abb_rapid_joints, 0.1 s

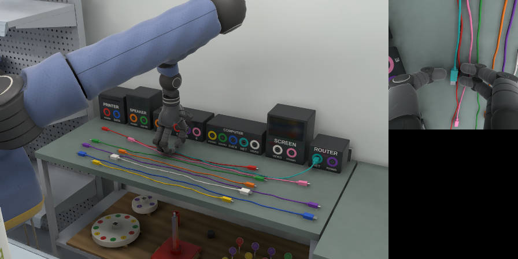R joints 110 23 -126 106 -58 10 -15, 739 -88 12, 1 1 -100, -100 -8 -1, 26, tips 0 -25 158, 15 24 160, -15 23 160. Torso joints 674. Base. Camera -396 -1181 824, 68 60 -42, 65 -76 -2
MoveAbsJ [110.4,23.1,-126.1,105.9,-58.2,10.2,-14.5], vmax, fine, tool0;
g_MoveTo 26.2;
Set_thumb [0.0,-25.2,158.2];
Set_index [15.2,23.6,159.9];
Set_middle [-15.2,23.4,159.8];
Set_torso [674.0];
Set_base [0.0,0.0,0.0];

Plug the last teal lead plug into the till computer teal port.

MoveAbsJ [109.5,23.0,-126.3,105.6,-57.9,9.5,-14.6], vmax, fine, tool0;
g_MoveTo 26.4;
Set_thumb [0.0,-25.4,158.3];
Set_index [15.2,23.9,160.0];
Set_middle [-15.2,23.9,159.9];
